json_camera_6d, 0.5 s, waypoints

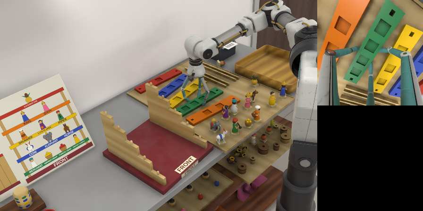R 186 -27 1761, 9 81 58, -63 -40 66, 65, tips 0 -44 199, 29 21 199, -30 21 199. Base. Camera 1028, -9 -81 -57
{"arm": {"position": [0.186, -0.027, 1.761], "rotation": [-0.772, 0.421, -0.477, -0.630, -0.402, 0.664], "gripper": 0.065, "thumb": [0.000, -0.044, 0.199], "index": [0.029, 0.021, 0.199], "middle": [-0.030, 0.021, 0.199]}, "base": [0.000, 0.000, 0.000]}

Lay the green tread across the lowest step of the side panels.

{"arm": {"position": [0.184, -0.035, 1.754], "rotation": [-0.771, 0.427, -0.473, -0.630, -0.399, 0.667], "gripper": 0.050, "thumb": [0.000, -0.028, 0.197], "index": [0.025, 0.008, 0.197], "middle": [-0.025, 0.008, 0.197]}, "base": [0.000, 0.000, 0.000]}
